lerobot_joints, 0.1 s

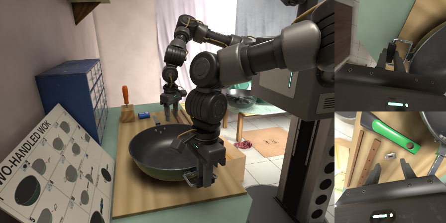R joints 115 17 -127 101 -57 18 -142, 534 -170 90, 0 0 -100, 73 69 0, 54. L joints 114 35 -124 100 -68 16 -18, 541 305 104, 0 0 -100, 19 -98 0, 19. Torso joints 599. Base. Camera 699 729 475, -15 -92 -36, -98 18 -5
{"right_j1.pos": 115.0, "right_j2.pos": 17.3, "right_j3.pos": -127.3, "right_j4.pos": 101.0, "right_j5.pos": -56.8, "right_j6.pos": 18.1, "right_j7.pos": -142.2, "right_grip.pos": 49, "left_j1.pos": 114.3, "left_j2.pos": 35.5, "left_j3.pos": -123.7, "left_j4.pos": 99.6, "left_j5.pos": -67.9, "left_j6.pos": 16.4, "left_j7.pos": -17.9, "left_grip.pos": 17, "t1.pos": 598.5, "forward.pos": 0.0, "left.pos": 0.0, "turn_left.pos": 0.0}

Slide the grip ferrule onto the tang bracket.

{"right_j1.pos": 113.9, "right_j2.pos": 17.2, "right_j3.pos": -127.5, "right_j4.pos": 100.6, "right_j5.pos": -56.4, "right_j6.pos": 17.2, "right_j7.pos": -142.0, "right_grip.pos": 49, "left_j1.pos": 114.2, "left_j2.pos": 35.3, "left_j3.pos": -123.8, "left_j4.pos": 99.6, "left_j5.pos": -67.9, "left_j6.pos": 16.3, "left_j7.pos": -18.0, "left_grip.pos": 0, "t1.pos": 598.2, "forward.pos": 0.0, "left.pos": 0.0, "turn_left.pos": 0.0}
